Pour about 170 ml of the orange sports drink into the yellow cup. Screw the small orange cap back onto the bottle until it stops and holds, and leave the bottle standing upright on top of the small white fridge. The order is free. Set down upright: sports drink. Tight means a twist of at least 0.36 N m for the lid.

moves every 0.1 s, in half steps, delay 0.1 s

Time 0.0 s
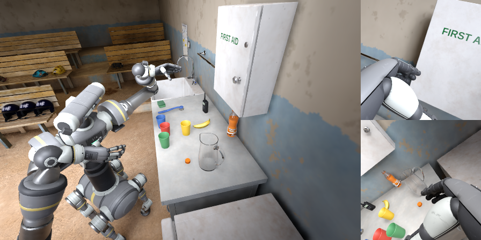C535 R423610370516535592591531473081t513490603i518589604m503590605r489590602l476588586e364655305 L486578470581538455443531424081t513510603i518411604m503411605r489410602l476412586e438625529

hold
R504510498 L505510497501500502500
R508528494501500502500e496516484 L510528493e525532483
R510544493502500504500e503528471 L512544492501500502500e542556472
R508548494e513534469 L510546493e547566469
R499532503e519526470 L499534503e537556475
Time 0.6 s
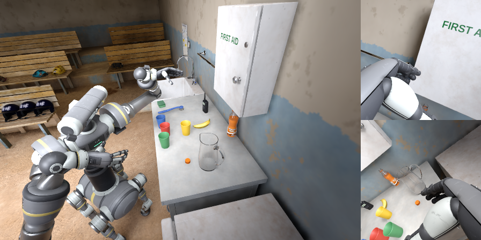C535 R425617369515534593591533473081t513490603i518589604m503590605r489590602l476588586e364659302 L489586468580540455443531424081t513510603i518411604m503411605r489410602l476412586e443631526

R485508510498500496500e513508478 L480508514498500496500e521534485
R487496509498500496500e504496489 L481496512498500496500e507512496
R493496504 L492496506e501502497
R498500501
R502502499500500500500
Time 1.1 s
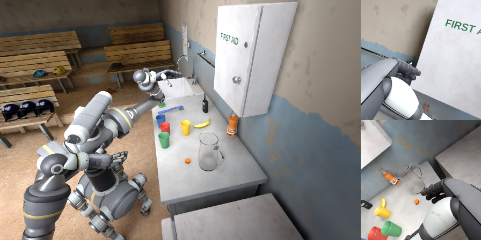C535 R422619370516535592591531473081t513490603i518589604m503590605r489590602l476588586e366661298 L486587471581537455443531424081t513510603i518411604m503411605r489410602l476412586e449640522

hold
L508508498499496503500
L521522503497492504500
L540542504496486506500
L560562503495478512500e520536483
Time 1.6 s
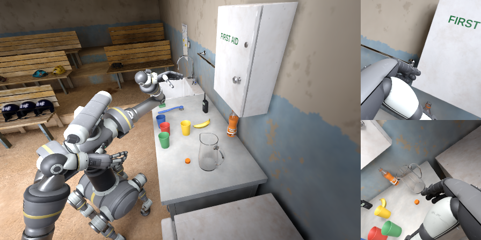C535 R422619370516535592591531473081t513490603i518589604m503590605r489590602l476588586e366661298 L489591471582538458446529421081t513510603i518411604m503411605r489410602l476412586e450641521

L567570504494472514500e505526497
L566572507493472513500e496518502
L567572509493472513500
L571574507492472515500
L572572504492472515500
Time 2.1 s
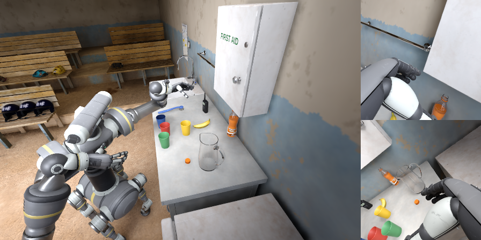C535 R423619370516535592591531473081t513490603i518589604m503590605r489590602l476588586e366661298 L507610473585547476464518408081t513510603i518411604m503411605r489410602l476412586e452648519

L568570506493472513500e468408521
L567570509493470513500e466370513
L567572509492470515500e487376487
L571574502492472515500e514406461
L572574504491474513500e529428447
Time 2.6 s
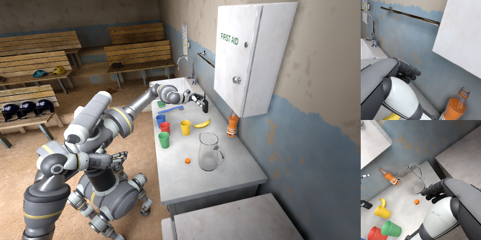C535 R423619370516535592591531473081t513490603i518589604m503590605r489590602l476588586e366661298 L526629475582557495489508401081t513510603i518411604m503411605r489410602l476412586e447625521

L571572507491474513500e539446440
L569570508494472514500e545462434
L571574507494474514500
L571574507495478512500
L570572509496482509500
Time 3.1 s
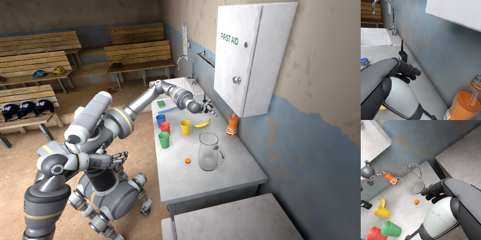C535 R423619370516535592591531473081t513490603i518589604m503590605r489590602l476588586e367661298 L545649478574567511513502401081t513510603i518411604m503411605r489410602l476412586e457611504

L569570512496488506500
L562566511497494504500
L546550510
L529528508
L513510503
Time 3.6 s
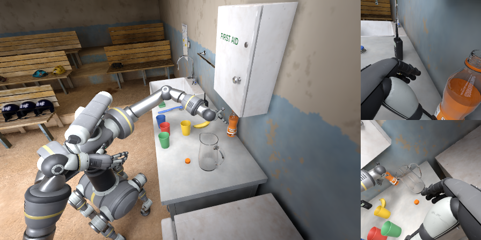C535 R423619370516535592591531473081t513490603i518589604m503590605r489590602l476588586e367661298 L561666481570570515521500402081t513510603i518411604m503411605r489410602l476412586e469616489

L503504501
hold
hold
L511510504t500499500r500502500l500501501
L525522505t500494502i500503501m500502500
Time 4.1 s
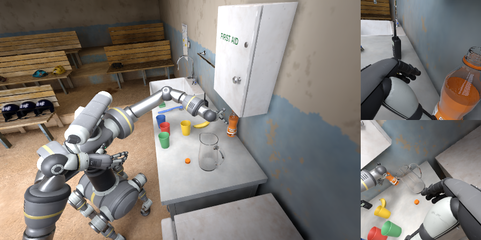C535 R423619370516535592591531473081t513490603i518589604m503590605r489590602l476588586e367661298 L561666481570570515520500402081t513510603i518411604m503411605r489410602l476412586e469616488

L539532507t500499500i500501500m500501500r500501500
L551534508i500501500m500502500r500501500
L557532511m500501500
L557528511t500501500
L546522510
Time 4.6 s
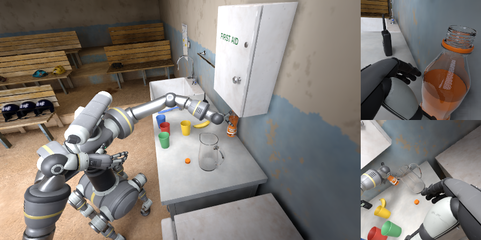C535 R423619370516535592591531473081t513490603i518589604m503590605r489590602l476588586e367661298 L574675483570570515520500402081t513509604i518413605m503412605r490412602l476413586e475623479

L530514507
L515506503
hold
hold
hold
L501500502t500498501i500505501m500502500r500502500
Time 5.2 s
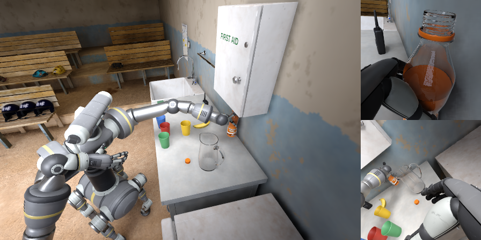C535 R423619370516535592591531473081t513490603i518589604m503590605r489590602l476588586e367661298 L579677484570570515520500402081t513509604i518413605m503412605r490413602l476413586e478631471

Lt500495501i500508501m500505500r500505500l500502501
Lt500495501m500505500r500505500
Lt500495500i500505500m500505500r500505500l500502501
Lt500496500i500504500m500505500r500505500
Lt500497500i500504500m500505500r500505500
Lt500496500i500504500m500505500r500505500
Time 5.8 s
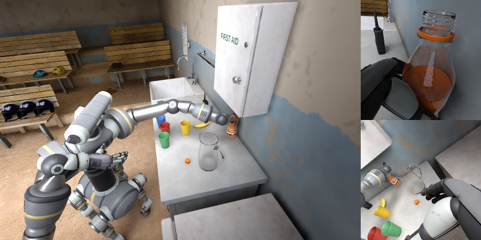C535 R423619370516535592591531473081t513490603i518589604m503590605r489590602l476588586e367661298 L579677484570570515520500402068t513502605i518422605m503420605r490420602l477415588e478631471

Lt500496500i500504500m500505500r500505500
Li500504500m500505500r500505500
Lt500501500i500504500m500505500r500505500
Lt500502500i500505500m500505500r500505500
Li500499500m500505500r500505500
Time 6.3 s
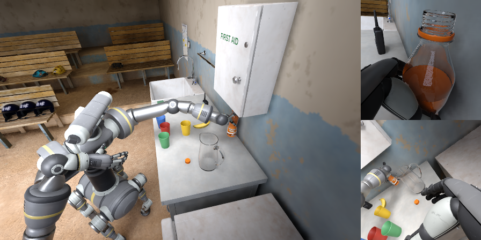C535 R423619370516535592591531473081t513490603i518589604m503590605r489590602l476588586e367661298 L579677484570570515520500402058t513498605i518428605m504427605r490428602l477416588e478631471

Li500499500m500505500r500505500l500497499
Lt500495501i500503500m500501500
Lt500484500i500509499m500503499l500499500
Lt501474499i500513499m500506499l500502501
Lt501474498i500513499m500507499r500501500
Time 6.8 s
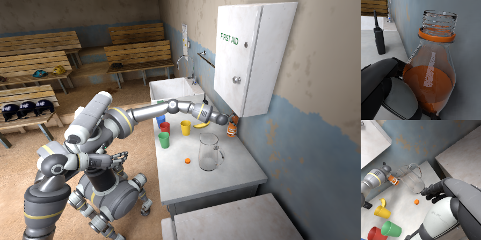C535 R423619370516535592591531473081t513490603i518589604m503590605r489590602l476588586e367661298 L579677484570570515520500402056t513498605i518430605m503430605r490434602l477414587e478631471

Lt501475497i499515498m500509498r500504499l500499500
Lt501477497i499516498m500510498r500505499
Ll499500500
Ll500502501
L497498499
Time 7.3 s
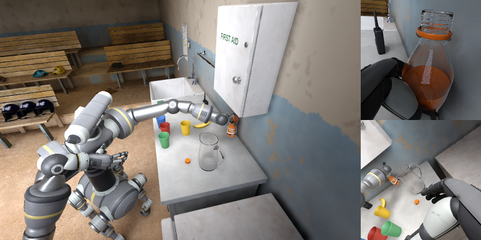C535 R423619370516535592591531473081t513490603i518589604m503590605r489590602l476588586e367661298 L579677484570570515520500402049t513494605i517432605m503432605r490435602l477415587e478631471

L485490497r500504500l500502501
L467478497
L444470495500502500500l500502501
L427472492500506500500
L418478492500510500500
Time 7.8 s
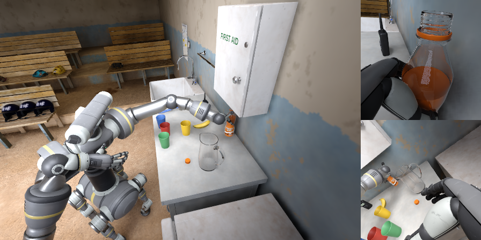C535 R423619370516535592591531473081t513490603i518589604m503590605r489590602l476588586e367661298 L573674484570570514520500402049t512494605i517433605m503432605r489436602l477419589e475624479

L416486493500512500500
L417490495500514500500
L417492495500514500500r500505499l500501501
L417492495500514500500
L419492494500514500500
